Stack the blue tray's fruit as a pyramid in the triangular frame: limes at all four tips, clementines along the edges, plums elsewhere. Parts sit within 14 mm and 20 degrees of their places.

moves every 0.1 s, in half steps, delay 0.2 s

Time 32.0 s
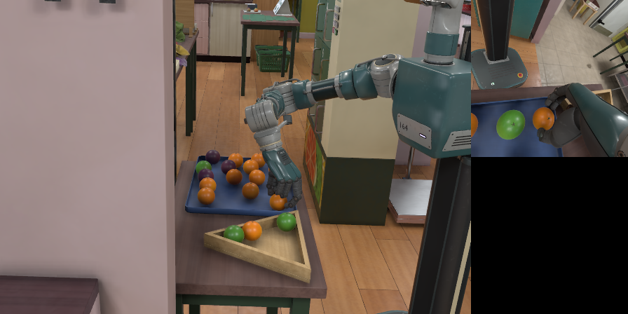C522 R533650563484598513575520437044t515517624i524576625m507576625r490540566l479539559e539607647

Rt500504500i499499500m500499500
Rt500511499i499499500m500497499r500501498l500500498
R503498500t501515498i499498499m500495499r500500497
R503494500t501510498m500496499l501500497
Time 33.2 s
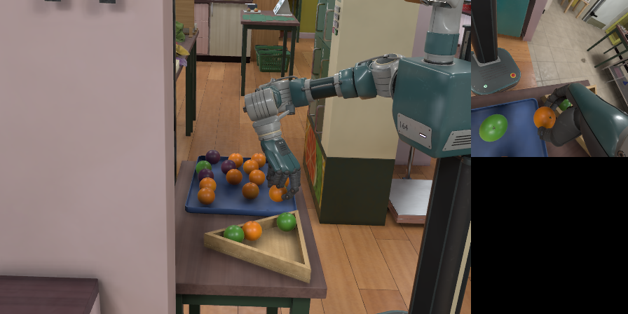C522 R531639553486598515568521429038t515519625i524572625m507572625r490540559l479540554e534603638

R481504407500522503500
R487524432500518503500i499494499r499501499l500501499
R494538462499514502500
R498528486e502508494
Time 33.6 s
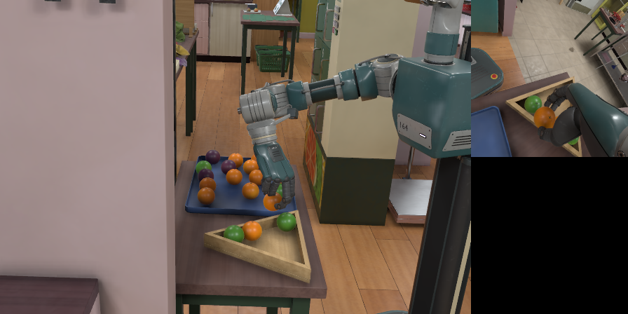C522 R526636532489598518554521419038t515519625i524572625m506572625r491541557l479541552e530602619

Rt500512498r500501499
hold
hold
R502522497
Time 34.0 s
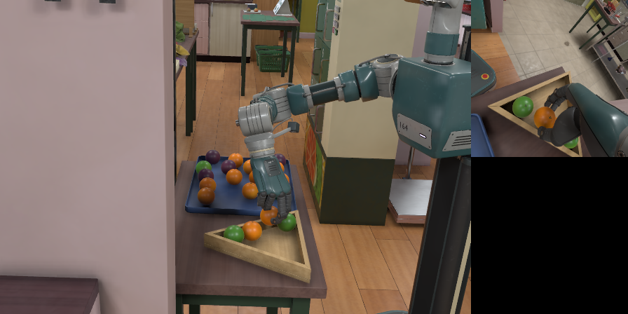C522 R525641527490598518549521415038t515519625i524572625m506572625r490542556l478541551e530604616

R502542497
R502538497
R503520500
R503508500
